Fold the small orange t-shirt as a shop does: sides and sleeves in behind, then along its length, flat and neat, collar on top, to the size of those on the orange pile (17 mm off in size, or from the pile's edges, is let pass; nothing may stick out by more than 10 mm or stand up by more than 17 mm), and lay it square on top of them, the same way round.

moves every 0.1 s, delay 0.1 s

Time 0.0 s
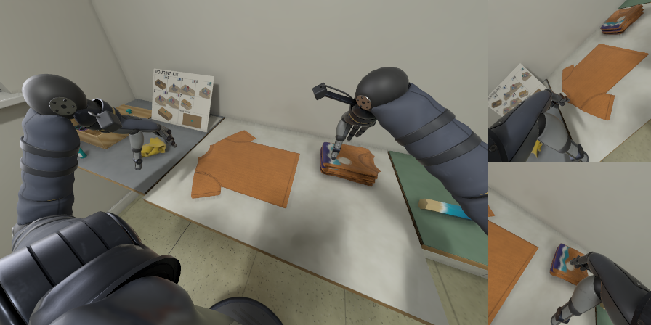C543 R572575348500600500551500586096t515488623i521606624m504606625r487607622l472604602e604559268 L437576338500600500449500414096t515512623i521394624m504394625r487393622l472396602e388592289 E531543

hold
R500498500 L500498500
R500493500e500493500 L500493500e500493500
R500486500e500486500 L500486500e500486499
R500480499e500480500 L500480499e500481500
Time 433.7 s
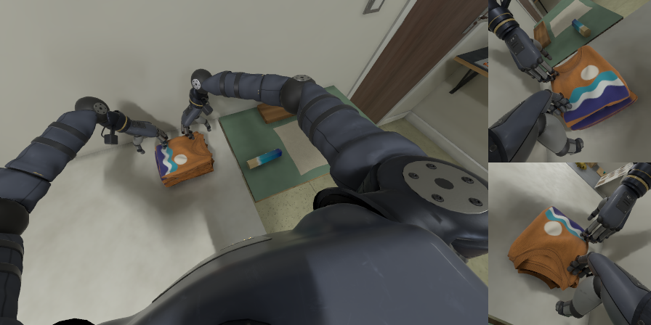C560 R454634362520598507408521466062t515508625i521585625m504585625r488586621l473588609e536569339 L410633340482598489416479450062t515492624i521414625m504414625r487414622l473412610e387576259 E475560

R501491500 L500489500
R501491499 L501489499
R501491499 L501489499
R502490499 L501489499
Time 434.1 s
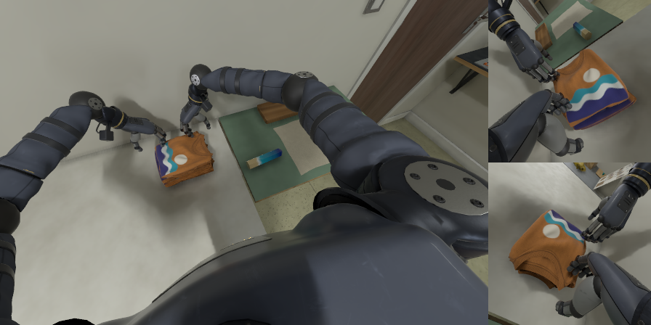C560 R454630362520598507408521466062t515508625i521585625m504585625r488586621l473588609e538567339 L410628340482598489416479450062t515492624i521414625m503414625r487414622l473412610e385572258 E475560

R502489498 L502488498
R502489498 L503488498
R502491498 L503491498
R502495499 L502494499
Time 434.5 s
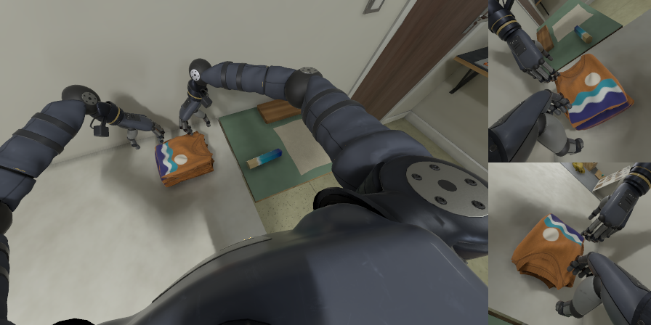C560 R455625361519598507408521466062t515508625i521585625m504585625r488586621l473588609e539565340 L411623340482598490416479450062t515492624i521414625m503414625r487414622l473412610e384571258 E475560

R501498500
hold
hold
R499500497 L500500498
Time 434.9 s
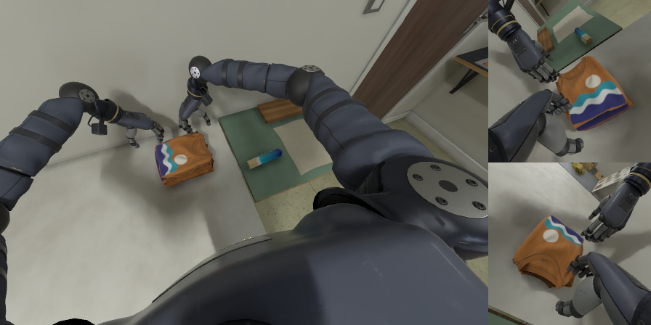C560 R455624361520598507408521466062t515508625i521585625m504585625r488586621l473588609e540565340 L411622339482598489416479450062t515492624i521414625m503414625r487414622l473412610e384570258 E475560

R499500493 L500500496
R498500489 L500500492
R497500485 L501501489
R496501481500499500500 L500503487500501500500
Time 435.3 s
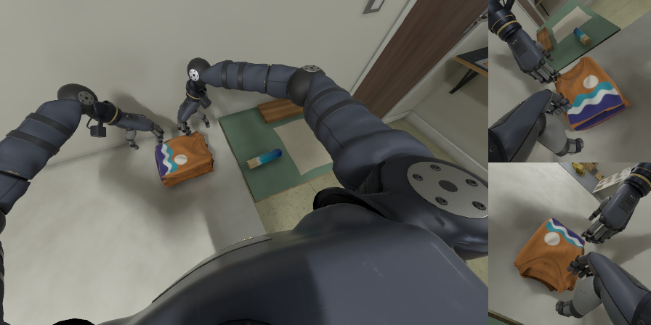C560 R454624357520598507408521466062t515508625i521585625m504585625r488586621l473588609e540565340 L411622337482598489416479450062t515492624i521414625m503414625r487414622l473412610e383571256 E475560

R495501479 L500504486
R495501480 L501504487
R496501481500499500500 L501504488
R497502484 L501505489
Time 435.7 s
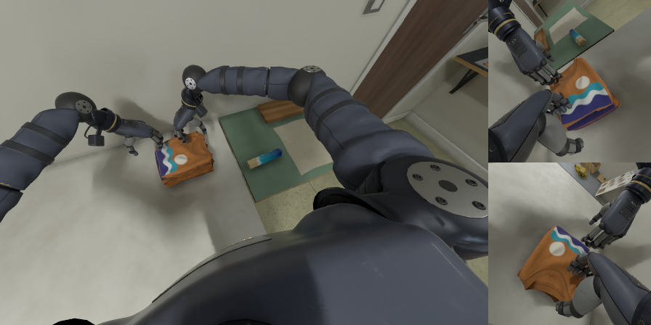C560 R452625349520598507409521465062t515508625i521585625m504585625r488586621l473588609e541565340 L412624331482598490415479451062t515492624i521414625m503414625r487414622l473412610e381572252 E475560

R498503487 L501506490500501500500
R498504489 L501507492
R498505491500499500500 L502509493500501500500
R498508492 L502511493
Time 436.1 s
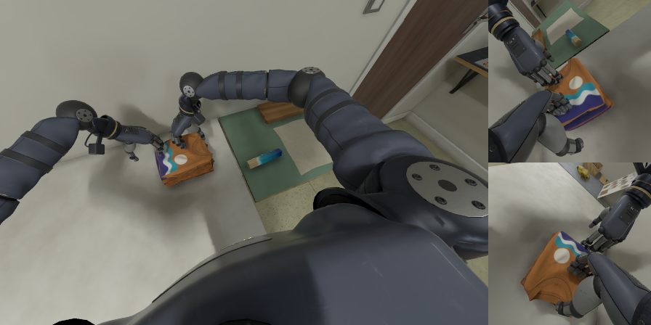C560 R451626343520598508409521464062t515508625i521585625m504585625r488586621l473588609e541566340 L412627327481598490415479452062t515492624i521414625m503414625r487414622l473412610e379573248 E475560

R499511492500499500500 L501511493500501500500
R499512494 L501511495
R500511496 L501512496
R500509498 L501510498e500501499
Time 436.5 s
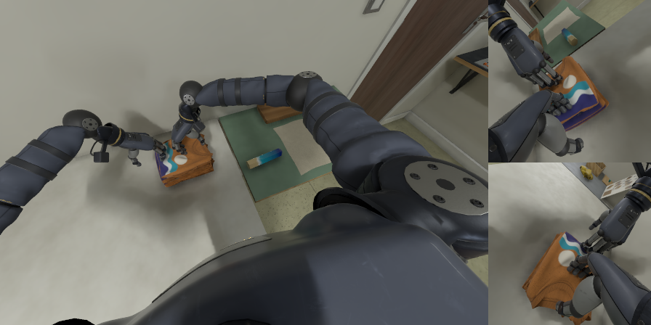C560 R451632340520598508410521463062t515508625i521585625m504585625r488586621l473588609e540568340 L413633325481598490414479453062t515492624i521414625m503414625r487414622l473412610e379576245 E475560

R500507499 L501508499
R500505500 L500506500
R500504500 L500505500
R500503500 L500503500
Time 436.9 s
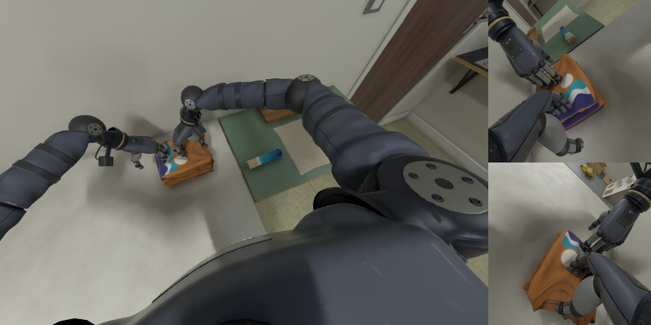C560 R451634340520598508409521463062t515508625i521585625m504585625r488586621l473588609e540569339 L413635324481598490414479453062t515492624i521414625m503414625r487414622l473412610e379576245 E475560

L500502500
hold
Ri499501500 L499501499
R499501499 L498501499
L497500499
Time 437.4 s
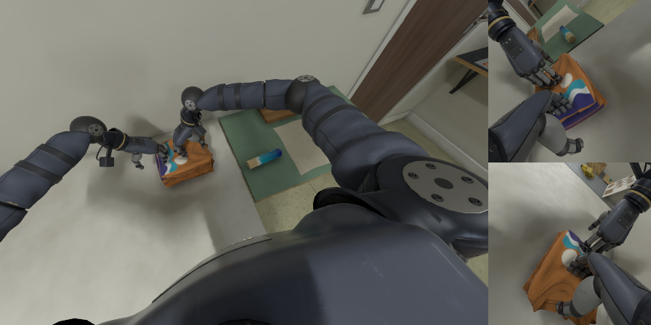C560 R451635340519598508409521463062t515508625i521585625m504585625r488586621l473588609e539570339 L413636324481598490414479453062t515492624i521414625m503415625r487414622l473412610e379577245 E475560

R499500499500499500500 L497500498m501500500
R499500499 L497500498
R498500499500500500500 L497500499
L496501499
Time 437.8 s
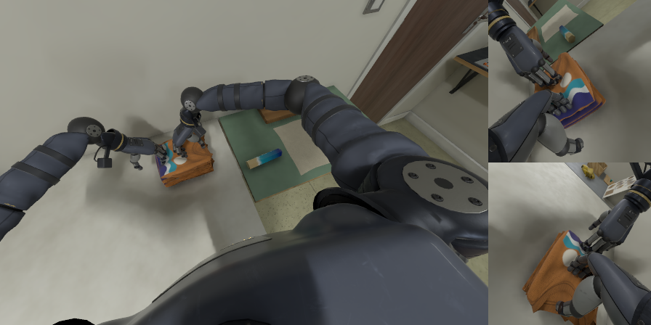C560 R450635339519598508410521462062t515508625i520585625m504586625r488586621l473588609e539570339 L412636324481598490414479453062t515492624i521414625m504414625r487414622l473412610e378577244 E475560

Ri501501500 L496501498r500501500
R499500499 L497500498
L498500499
R499501500
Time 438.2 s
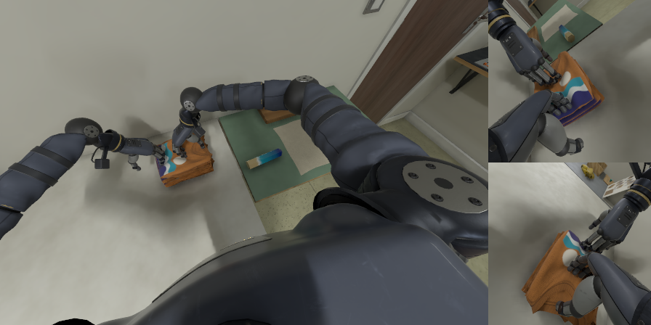C560 R450635339519598508410521463062t515508625i521586625m504586625r488586621l473588609e539570339 L410636323481598490414479453062t515492624i521414625m504414625r487414622l473412610e378577243 E475560

L499500500
Li500501500
hold
Ri499500500
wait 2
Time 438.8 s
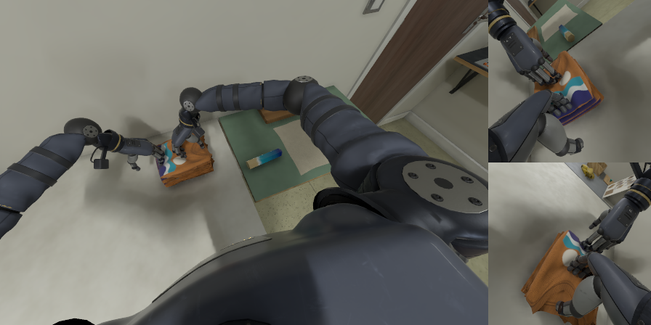C560 R449635339519598508410521463062t515508625i521585625m504586625r488586621l473588609e538570339 L410636323481598490414479453062t515492624i521415625m504414625r487414622l473412610e378577243 E475560

L500501500
Ri501500500
R500501500 L500502499
hold
R499501499 Li500499500r500499500
L499501500
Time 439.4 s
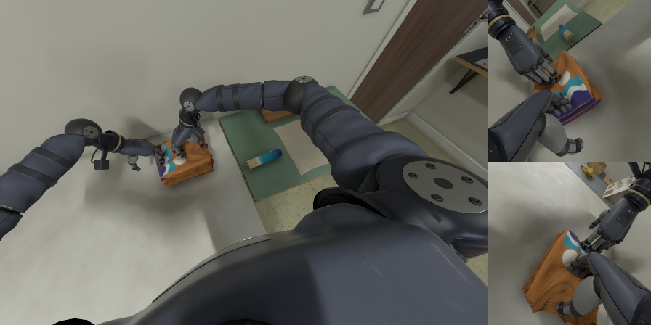C560 R449635339519598508410521463062t515508625i521585625m504586625r488586621l473588609e538570339 L410637323481598490414479453062t515492624i521415625m504414625r487415622l473412610e378577243 E475560

L498501499
R499500499 L497500499
R498500499 L497500499
L498500499i500501500
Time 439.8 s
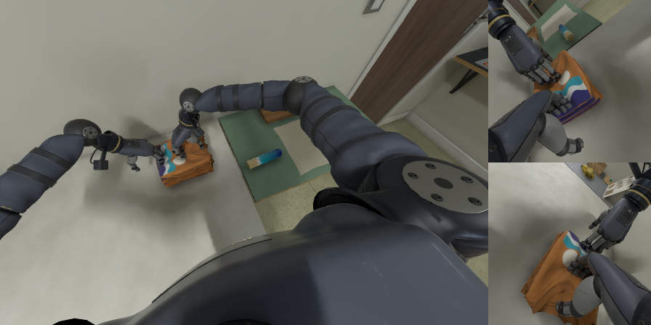C560 R449635339519598508410521463062t515508625i521585625m504585625r488586621l473588609e538570339 L409637323482598490414479453062t515492624i521414625m504414625r487414622l473412610e378577243 E475560

R500498500 L499498500i500501501
R500495500i499500500 L500495500
R500492500 L501492500500501500500
R501490500 L501490500i500501500
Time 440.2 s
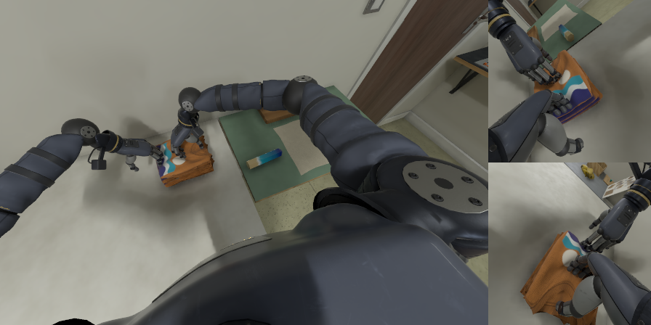C560 R449634339519598508410521463062t515508625i521585625m504586625r488586621l473588609e538570339 L409636322481598490414479453062t515492624i521414626m504414625r487414622l473412610e378576242 E475560

R501489500e502492502 L501489500
R502489500e501490503 L501489499i500500499
R502490500i501500500e503493502 L501490499
R504492499 L502492499
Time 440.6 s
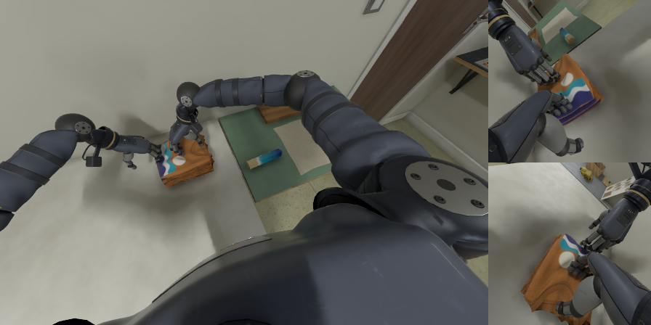C560 R449630339519598508410521463062t515508625i520585625m504586625r488586621l473588609e539567340 L409631322481598491414479454062t515492624i521415626m504414625r487414622l473412610e377575242 E475560

R507492500 L504492498
R510493500 L505493496
R513493498 L506493494
R516494498 L508494493
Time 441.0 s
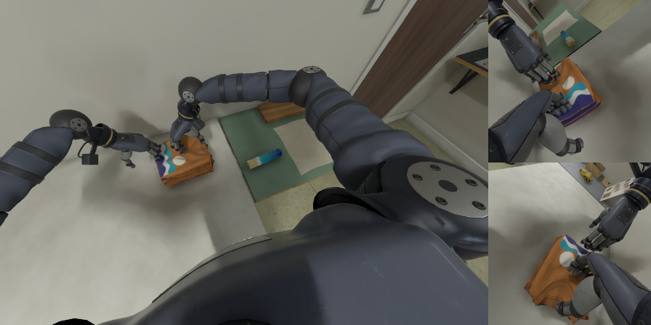C560 R452626339519598508410521462062t515508625i521585625m504586625r488586621l473588609e542565340 L410628321481598491414479453062t515492624i521415625m504414625r487414622l473412610e376573242 E475560

R518495498 L510495492
R520496498 L510496491
R520496498 L510496491
R518497498 L509497492
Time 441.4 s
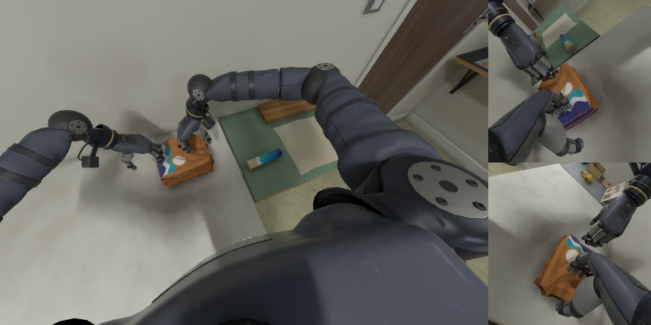C560 R460624338519598508410521463062t515508625i521585625m504586625r488586621l473588609e550564341 L414625318481598491414479453062t515492624i521415625m504414625r487414622l473412610e375573240 E475560

R513499499 L506499495
R507500499 L503500497
L502500499
hold
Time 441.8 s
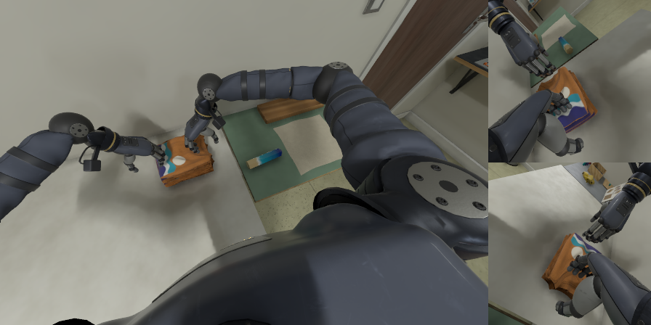C560 R466623337519598508410521463062t515508625i521585625m504586625r488586621l473588609e556563341 L417625316481598491414479453062t515492624i521415625m504414625r487414622l473412610e375573238 E475560

R500500500
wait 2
R501501499 L500501499
R501504498 L500503498
R502507497 L500506496
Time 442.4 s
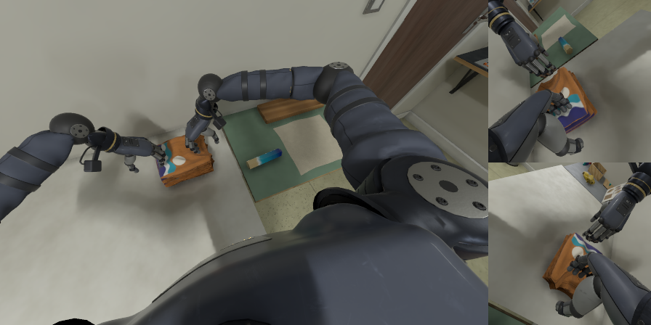C560 R466624337519598508410521463062t515508625i521585625m504586625r488586621l473588609e556563341 L417625315481598490414479453062t515492624i521415625m504414625r487414622l473412610e375573238 E475560

R503508496500499500500 L501508495500501500500
R504510496 L501509494
R503511496500499500500 L500510494
R503510496 L500510495e499500497
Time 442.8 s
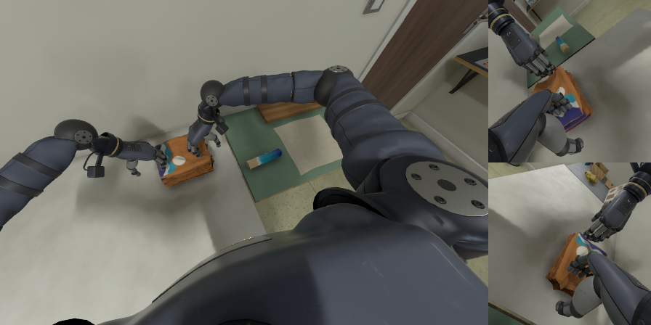C560 R467628335519598508410521461062t515508625i521585625m504586625r488586621l473588609e557566341 L418629313481598490414479454062t515492624i521415625m504414625r487414622l473412610e375575236 E475560

R502510497 L501509497500501500500
R502509499 L500508498
R501509499 L500508499
R501508499 L500507499
